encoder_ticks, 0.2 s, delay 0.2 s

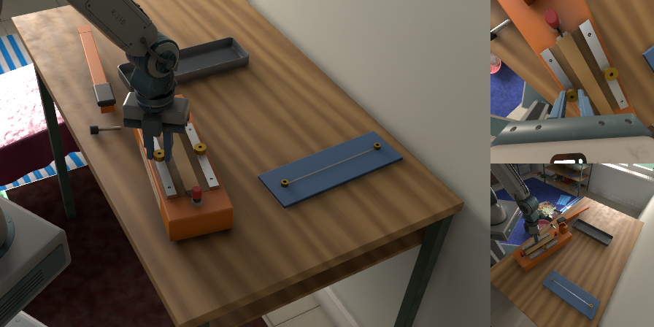R joints 43 16 19 130 -10 35 -40, 390 -173 90, 0 0 -100, 40 -92 0, 22. Torso joints 451. Base. Camera -326 -757 909, 64 36 -68, 52 -86 4
2540,2227,2267,3526,1937,2448,1592,22,451,0,0,2048

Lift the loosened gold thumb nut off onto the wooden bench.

2666,2238,2408,3529,1875,2455,995,0,451,0,0,2048
